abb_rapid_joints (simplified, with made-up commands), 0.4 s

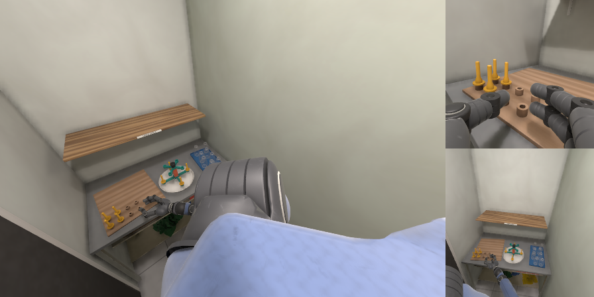R joints -21 28 2 97 0 7 117, 685 -493 869, 99 8 -13, 8 -100 1, 30, tips 0 -27 177, 15 25 178, -15 26 178. Torso joints 932. Base. Head -77 38. Camera 71 -92 1760, 18 -76 -62, -97 -23 0
MoveAbsJ [-21.0,28.3,2.3,96.8,0.3,7.3,117.0], v10, fine, tool0;
g_MoveTo 29.6;
Set_thumb [0.0,-26.5,176.8];
Set_index [15.2,25.2,178.1];
Set_middle [-15.2,26.0,177.8];
Set_torso [931.7];
Set_base [0.0,0.0,0.0];
Set_head [-77.0,38.0];

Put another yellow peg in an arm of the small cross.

MoveAbsJ [-13.9,26.5,-3.5,93.4,-0.9,5.9,114.1], v300, fine, tool0;
g_MoveTo 30.4;
Set_thumb [0.0,-27.4,176.4];
Set_index [15.2,24.9,178.1];
Set_middle [-15.2,26.5,177.9];
Set_head [-76.9,38.0];
